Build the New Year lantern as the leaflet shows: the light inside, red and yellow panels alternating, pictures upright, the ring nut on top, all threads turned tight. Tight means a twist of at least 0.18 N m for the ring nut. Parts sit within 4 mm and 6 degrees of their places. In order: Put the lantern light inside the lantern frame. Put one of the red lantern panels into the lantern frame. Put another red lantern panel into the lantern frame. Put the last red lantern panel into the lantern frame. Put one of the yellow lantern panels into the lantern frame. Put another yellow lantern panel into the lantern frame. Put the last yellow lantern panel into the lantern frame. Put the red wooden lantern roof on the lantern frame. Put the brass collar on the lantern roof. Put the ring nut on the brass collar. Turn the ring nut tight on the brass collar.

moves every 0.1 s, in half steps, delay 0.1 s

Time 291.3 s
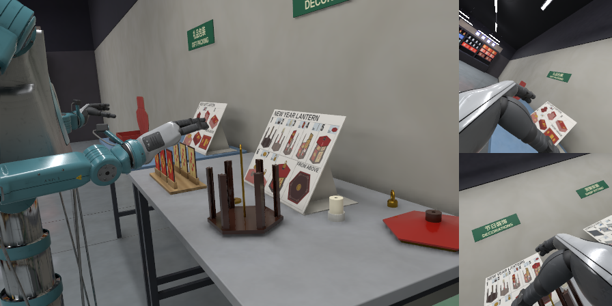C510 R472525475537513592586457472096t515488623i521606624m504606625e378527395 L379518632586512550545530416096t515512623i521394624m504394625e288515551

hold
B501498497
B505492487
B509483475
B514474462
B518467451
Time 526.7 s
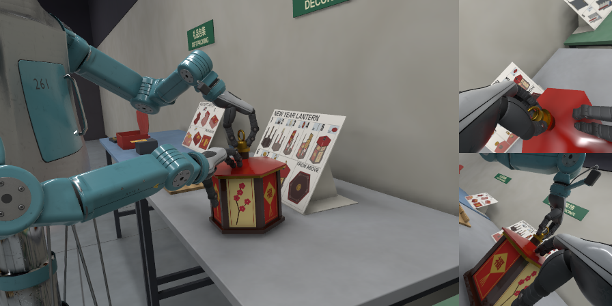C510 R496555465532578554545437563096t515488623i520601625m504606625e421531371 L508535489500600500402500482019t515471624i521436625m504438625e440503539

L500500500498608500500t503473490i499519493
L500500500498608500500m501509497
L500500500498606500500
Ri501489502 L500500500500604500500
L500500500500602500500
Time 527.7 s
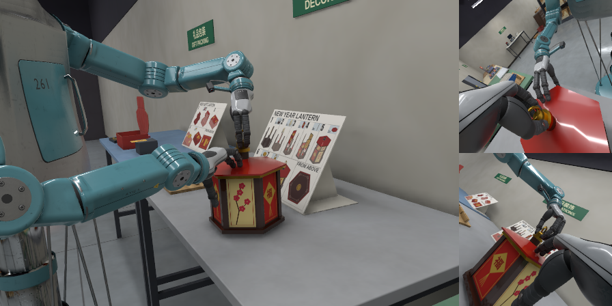C510 R496555464532578554545437563096t515488623i521601625m504606625e421531371 L508535489500600500499500600018t518471624i521437625m504439625e446491542

L498500500500548500500
Ri499489502 L498500500502546500500t497473490m500506497
L500500502502546500500
L498500502502546500500
L498500500502546500500t494474490i499520493
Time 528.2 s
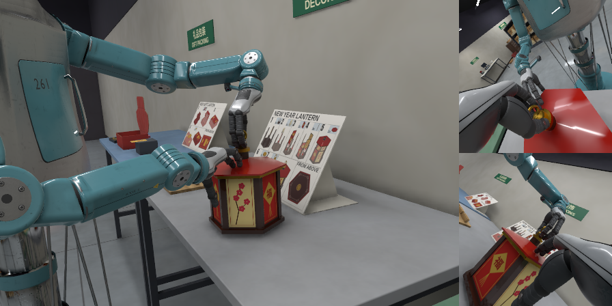C510 R496554464532578554545437563096t515488623i521601625m504606625e421531371 L508535489500600499540501592017t521470624i521436625m503440625e454488531

L500500500502546500500
L500500502502546500500
L498500502502540500500t492475490
L498498502
Lt490475490i499521492
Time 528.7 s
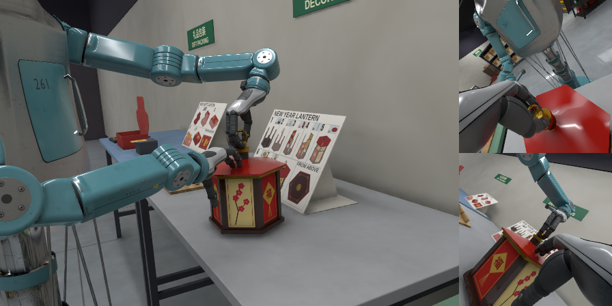C510 R496554464532578555545437563096t515488623i522600625m504606625e421531371 L508535488500600499570501571016t523469624i521436626m503441624e460482518

hold
Lt488475490
Lt490479492i500518493m502504498
Ri498490502 Lt495491497i500508498m501502499
L498498502502502500500t501500500i500499500m500499500
Lt500501500
L500500502502502500500t500501500i500498500m500498500
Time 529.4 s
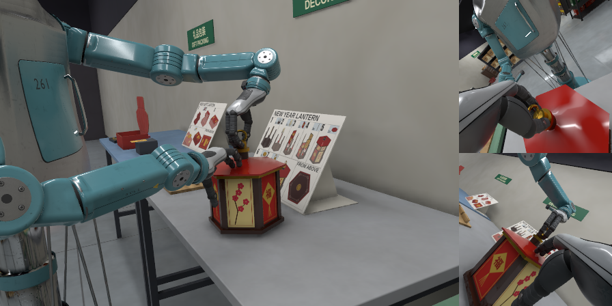C510 R496554465532578555545437563096t515488623i521600625m504606625e421531371 L508535489500600499571501571018t522471624i520435626m502440625e460482518

Lt500501500i500497500m500498500
Lt499503500i500495500m500496500
Lt496510500i500491500m500487500
Lt494512500i501491500m501486500
Lt494508500m501490500
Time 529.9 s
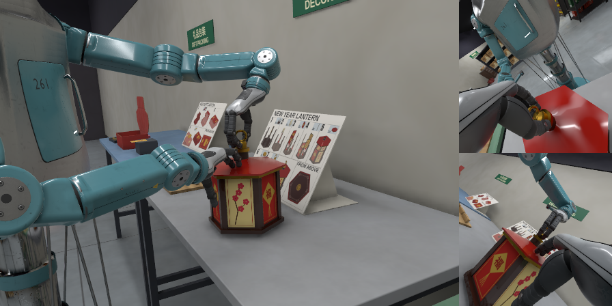C510 R496554465532578555545437563096t515488623i521601625m504606625e421531371 L508535489500600500571500570028t522475624i520430626m502434625e460482518

hold
Ri500489502 Lt498500500m501499500
Lm501500500
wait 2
Ri499490502
hold
L502502502
L504502502
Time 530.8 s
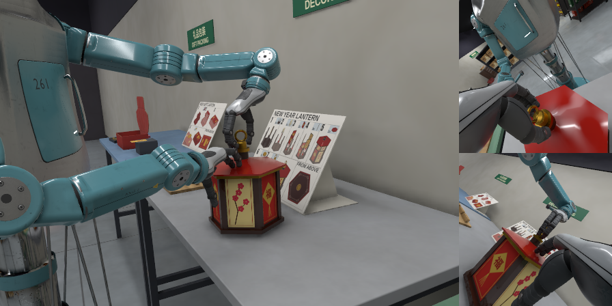C510 R496554465532578555545437563096t515488623i521600625m504606625e422531371 L508535489500600500571500570044t516483624i521423626m504424625e460482518

hold
hold
hold
R500494498 L500482500
R492474494 L500456500t499503500i500498499m500497500
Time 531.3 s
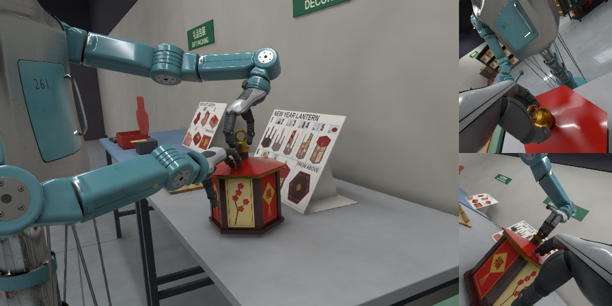C510 R496554464532578554545437564096t515488623i521600625m504606625e421531371 L508535489500600500571500570044t516483624i521423626m504424625e461482517

R462464481 L500426502t499508500i500492499m500492500
R427464463i500504500 L492412506t499513500i500488500m500487500e501462530
R409466452i501512498 L464424523m500490500e479472572
R411468454i501513497 L431450543i500494500e456482611
R427474465i501509497 L413466558e440482621
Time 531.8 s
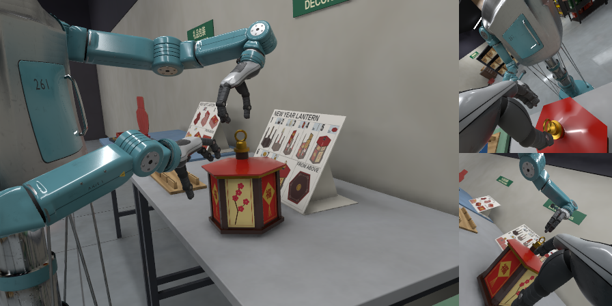C510 R481546456531579553546439564096t515488623i521599626m504606625e408535366 L503517492501600500571499570068t515494624i521412626m504412625e460476526

R448480475 L411470558e438482605
R472490485 L427476545e445490577
L449484531
R498500500 L474492516
L490498508
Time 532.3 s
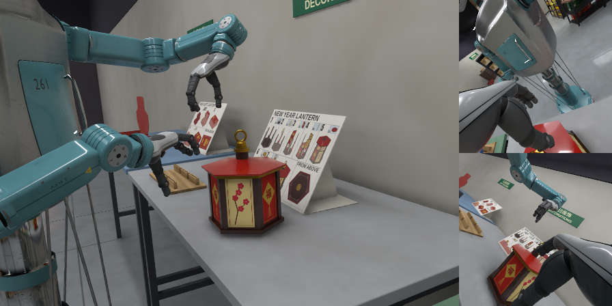C510 R471542452531579553546439565096t515488623i521602626m504606625e397535361 L485510504501600500571499570070t515496624i521411625m504411625e446472550

R500500500
hold
hold
hold
hold
